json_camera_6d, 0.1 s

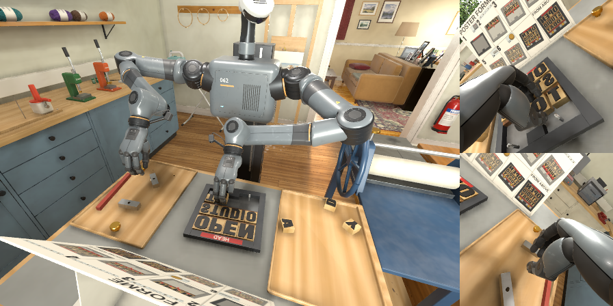R -294 50 688, -2 83 55, -21 53 -82, 18, tips 17 30 123, 25 64 125, 6 64 125, -13 40 67. L -26 138 688, -4 89 46, 22 -44 87, 29, tips 17 -23 123, 26 -69 125, 6 -69 124, -14 -43 56. Base. Camera 538, 2 -84 -55
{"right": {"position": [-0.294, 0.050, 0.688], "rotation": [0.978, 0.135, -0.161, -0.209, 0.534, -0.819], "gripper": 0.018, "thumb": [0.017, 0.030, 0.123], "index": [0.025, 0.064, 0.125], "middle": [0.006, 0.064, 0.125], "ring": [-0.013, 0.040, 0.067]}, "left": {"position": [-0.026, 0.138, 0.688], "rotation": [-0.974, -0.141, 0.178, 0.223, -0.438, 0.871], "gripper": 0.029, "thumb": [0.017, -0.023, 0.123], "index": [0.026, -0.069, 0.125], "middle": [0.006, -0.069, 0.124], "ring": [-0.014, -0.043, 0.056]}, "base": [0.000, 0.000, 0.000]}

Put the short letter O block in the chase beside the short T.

{"right": {"position": [-0.294, 0.050, 0.688], "rotation": [0.978, 0.135, -0.161, -0.209, 0.534, -0.819], "gripper": 0.018, "thumb": [0.017, 0.030, 0.123], "index": [0.025, 0.064, 0.125], "middle": [0.006, 0.064, 0.124], "ring": [-0.013, 0.040, 0.067]}, "left": {"position": [-0.029, 0.144, 0.693], "rotation": [-0.974, -0.139, 0.180, 0.222, -0.405, 0.887], "gripper": 0.015, "thumb": [0.019, -0.035, 0.120], "index": [0.025, -0.064, 0.123], "middle": [0.006, -0.064, 0.123], "ring": [-0.013, -0.043, 0.056]}, "base": [0.000, 0.000, 0.000]}
